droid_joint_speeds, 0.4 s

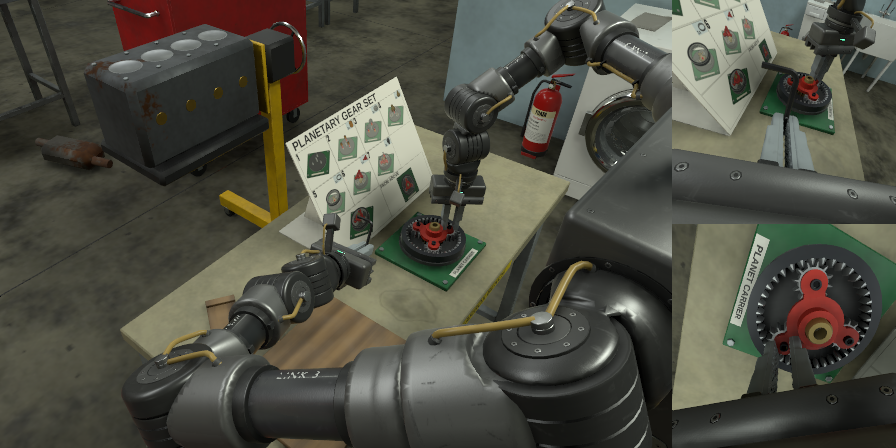R joints 94 38 -128 105 -54 -5 -159, 478 -311 69, 0 0 -100, 73 68 0, 15. L joints 61 29 -94 99 -10 -1 -120, 510 -47 143, 19 -91 -38, -98 -21 0, 5. Torso joints 823. Base. Camera 45 527 821, 53 -56 -64, -72 -69 1

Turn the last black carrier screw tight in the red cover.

[0.00, 0.00, 0.00, -0.01, 0.00, 0.02, -0.01, 1.00, 0.00, 0.00, 0.00, 0.00, 0.00, 0.00, 0.00, 1.00, 0.000, 0.000, 0.000, 0.000]
